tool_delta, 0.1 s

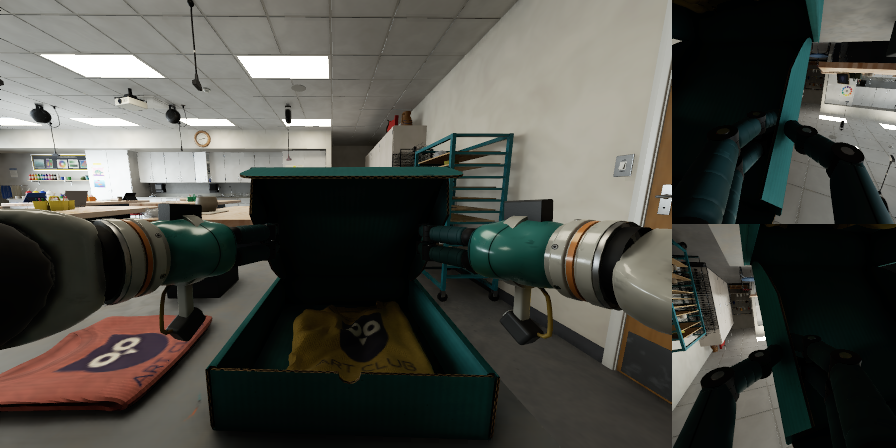R 138 62 308, -29 8 95, -96 1 -29, 0, tips 0 -9 144, 12 8 147, -12 5 146. L -106 62 312, 31 8 95, -95 0 31, 0, tips 0 8 145, 12 -8 147, -12 -6 146. Base. Head -3 8. Camera 240, 0 14 99, 100 0 0

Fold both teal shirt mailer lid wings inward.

R509504499499501501500t500511496i500488494m500496498 L508496499501501500500t500488495i500512494m500506497
